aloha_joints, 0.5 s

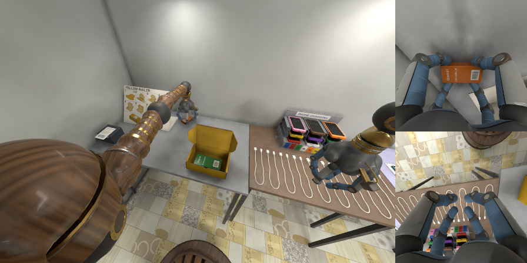R joints 67 108 -87 126 106 -81 13, 540 -289 1052, 0 0 -100, 71 71 0, 30, tips 0 -25 179, 25 0 179, 0 25 179, -25 0 179. L joints 28 80 -79 21 76 -84 21, 898 498 840, 0 0 -100, -89 -46 0, 73, tips 0 46 179, 46 1 178, -1 -47 178, -48 -1 178. Torso joints 269. Base. Head 25 42. Camera 114 35 1520, 67 31 -67, 42 -91 0
[0.485, 1.395, -1.378, 0.375, 1.327, -1.473, 0.368, 0.37, 0.000, 0.046, 0.179, 0.046, 0.001, 0.178, -0.001, -0.047, 0.178, -0.048, -0.001, 0.178, 1.175, 1.890, -1.526, 2.201, 1.854, -1.415, 0.228, 0.15, 0.000, -0.025, 0.179, 0.025, 0.000, 0.179, 0.000, 0.025, 0.179, -0.025, 0.000, 0.179, 0.269, 0.000, 0.000, 0.000, 0.437, 0.734]

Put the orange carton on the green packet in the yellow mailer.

[0.670, 1.407, -1.432, 0.799, 1.358, -1.547, 0.568, 0.30, 0.000, 0.040, 0.177, 0.039, -0.003, 0.176, 0.002, -0.041, 0.176, -0.040, 0.003, 0.176, 1.176, 1.890, -1.525, 2.200, 1.855, -1.416, 0.227, 0.15, 0.000, -0.025, 0.179, 0.025, 0.000, 0.179, 0.000, 0.025, 0.179, -0.025, 0.000, 0.179, 0.268, 0.000, 0.000, 0.000, 0.437, 0.734]
